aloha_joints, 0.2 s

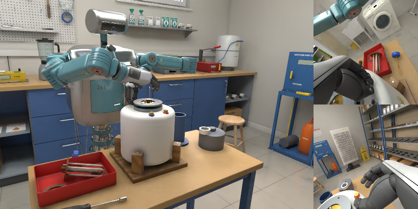R joints 94 13 -56 44 118 -79 2, 596 -4 1090, -58 58 -57, 71 71 0, 36, tips 15 21 124, 24 72 125, 6 72 125. L joints 99 39 -81 129 78 -63 27, 393 31 980, 0 -1 -100, -41 91 -1, 0, tips 15 -38 124, 24 -54 125, 7 -52 125. Torso joints 245. Base. Camera 1330 -410 1243, -82 51 -26, 52 85 3
[1.720, 0.686, -1.417, 2.256, 1.357, -1.096, 0.473, 0.00, 0.015, -0.038, 0.124, 0.024, -0.054, 0.125, 0.007, -0.052, 0.125, 1.635, 0.230, -0.982, 0.766, 2.065, -1.377, 0.042, 0.38, 0.015, 0.021, 0.124, 0.024, 0.072, 0.125, 0.006, 0.072, 0.125, 0.245, 0.000, 0.000, 0.000]

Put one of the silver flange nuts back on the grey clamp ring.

[1.736, 0.683, -1.406, 2.252, 1.381, -1.107, 0.472, 0.00, 0.015, -0.046, 0.122, 0.023, -0.050, 0.123, 0.006, -0.048, 0.123, 1.635, 0.230, -0.982, 0.767, 2.065, -1.377, 0.043, 0.37, 0.015, 0.021, 0.124, 0.024, 0.072, 0.125, 0.006, 0.072, 0.125, 0.245, 0.000, 0.000, 0.000]
